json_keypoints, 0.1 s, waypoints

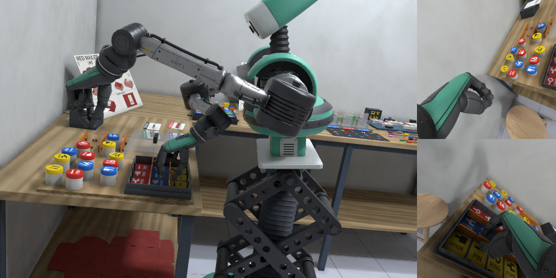R 328 197 843, 9 3 -100, 99 14 9, 14, tips 15 32 124, 23 61 125, 7 62 125, -10 41 60, -21 39 54. L 477 458 1046, 1 0 -100, -90 43 -1, 0, tips 16 -42 124, 24 -51 125, 7 -51 125, -10 -41 60, -22 -40 54. Camera 169 1317 1298, 5 -96 -28, -99 -9 13
{"right": {"points": [317.6, 193.3, 962.6, 311.2, 194.9, 841.6, 345.1, 199.9, 844.8], "thumb": [14.8, 32.0, 123.8], "index": [23.4, 61.3, 125.3], "middle": [6.6, 61.6, 124.9], "ring": [-10.2, 41.3, 59.9], "little": [-21.4, 39.0, 54.3]}, "left": {"points": [476.0, 457.3, 1166.2, 468.4, 461.9, 1046.1, 486.5, 453.3, 1046.3], "thumb": [15.6, -42.3, 123.9], "index": [24.1, -50.7, 125.4], "middle": [6.8, -50.5, 124.7], "ring": [-9.9, -41.2, 60.2], "little": [-21.6, -40.4, 54.4]}}

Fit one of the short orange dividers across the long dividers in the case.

{"right": {"points": [319.7, 191.3, 987.0, 312.9, 192.9, 865.9, 347.6, 197.9, 869.1], "thumb": [15.0, 30.9, 123.8], "index": [23.4, 61.7, 125.3], "middle": [6.6, 62.0, 124.9], "ring": [-10.1, 40.9, 64.1], "little": [-21.4, 39.0, 58.5]}, "left": {"points": [475.7, 457.6, 1166.6, 468.0, 462.2, 1046.5, 486.1, 453.7, 1046.7], "thumb": [16.1, -45.5, 122.8], "index": [22.7, -48.4, 124.4], "middle": [5.9, -48.9, 124.2], "ring": [-10.1, -41.4, 59.7], "little": [-21.0, -40.3, 54.1]}}
